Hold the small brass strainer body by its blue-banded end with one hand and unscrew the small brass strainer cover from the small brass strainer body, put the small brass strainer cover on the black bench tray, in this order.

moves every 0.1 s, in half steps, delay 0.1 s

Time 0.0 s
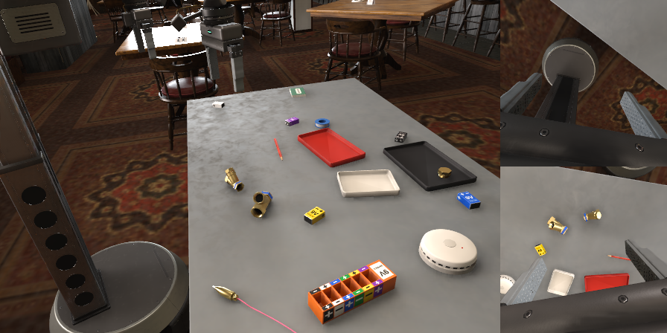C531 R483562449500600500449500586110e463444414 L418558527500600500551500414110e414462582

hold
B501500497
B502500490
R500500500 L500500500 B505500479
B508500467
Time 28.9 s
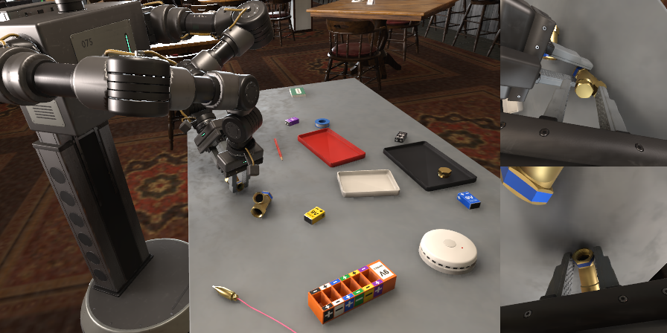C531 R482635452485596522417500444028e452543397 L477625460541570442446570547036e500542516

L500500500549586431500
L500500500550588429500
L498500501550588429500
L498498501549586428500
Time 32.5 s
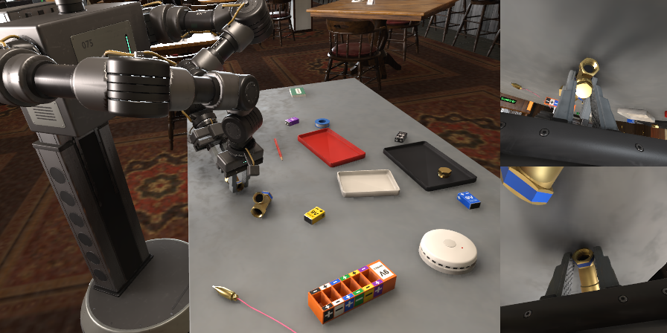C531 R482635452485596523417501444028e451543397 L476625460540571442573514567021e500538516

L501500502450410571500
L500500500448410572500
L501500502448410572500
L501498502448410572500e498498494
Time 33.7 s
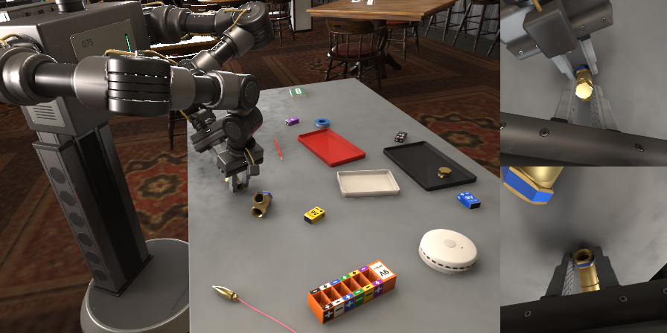C531 R482635452485596522417500444028e452543397 L477625460541571442409537480021e500543516

hold
R500500500
L500500500500500500515
hold
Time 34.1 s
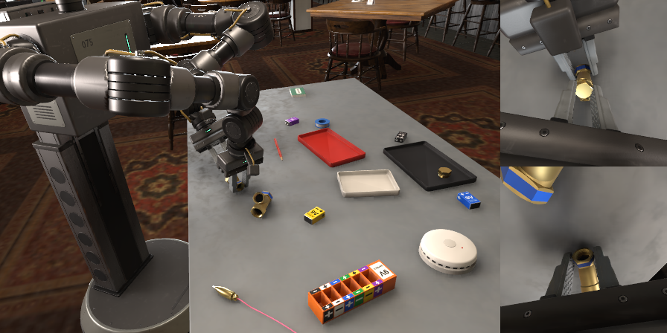C531 R482635452485596522417500444028e452543397 L477625460541571442409535478021e500542516

hold
hold
hold
hold
L500498500505504496500
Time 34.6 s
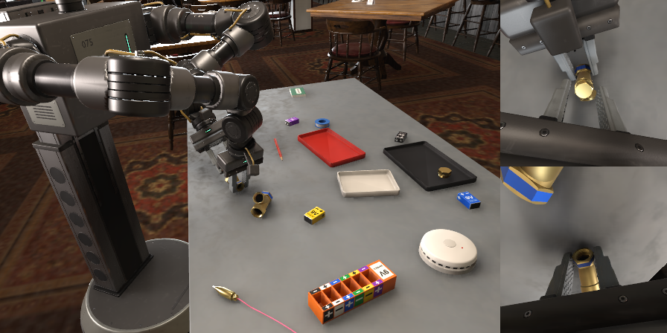C531 R482635452485596522417500444028e452543397 L477625460541571442409535478036e500542516

L500498500519532473500
L500500500536562449500
L500500500547582435500
L500500500550584432500
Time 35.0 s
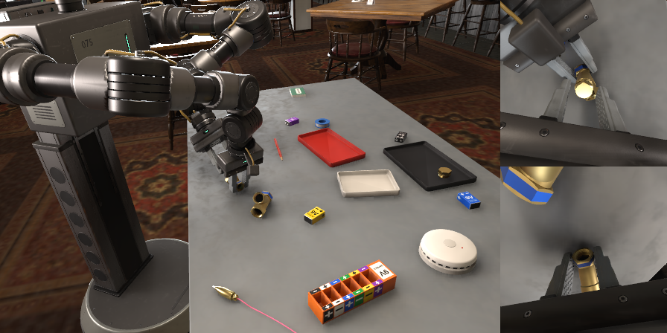C531 R482635452485596522417500444028e452543397 L477625460541571442417555508036e500542516

L500500500550586429500e493484488
L500500500550586429500
L500500500550586429500
L498500501552586431500
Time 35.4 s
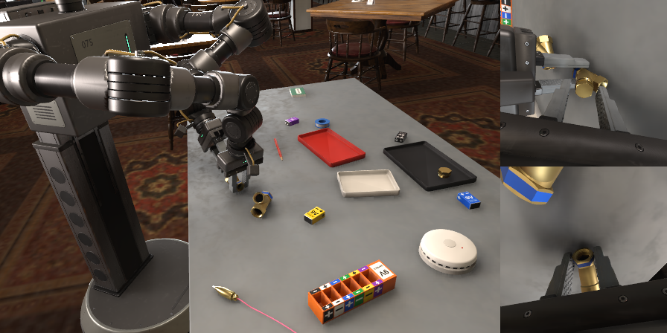C531 R482635452485596522417500444028e452543397 L477625460541571443470570565036e499540514

L500500500550588429500
L500500500550588429500
L500500500549586431500
L500500500550586429500e496490493
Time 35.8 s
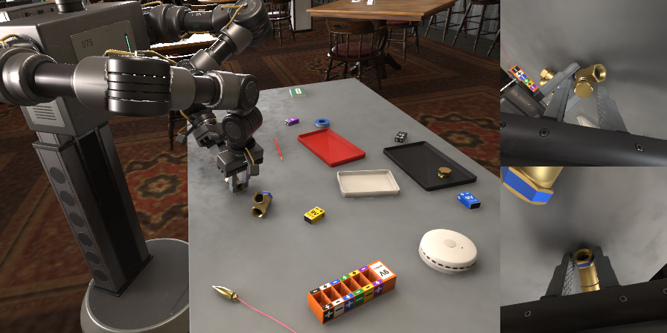C531 R482635452485596522417500444028e452543397 L477625460541571442543541581036e499539514

L500500500550586429500
L500500500550586429500
L500500500552586431500
L500500500552586431500e497490497
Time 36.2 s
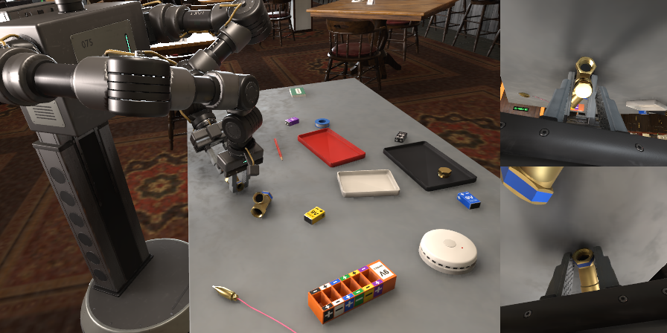C531 R482635452485596522417500444028e452543397 L477625460541570442590479539036e498537513

L498500501550588429500
L497500500550588429500
L498500501550588429500e499490496
L500500500549582433500
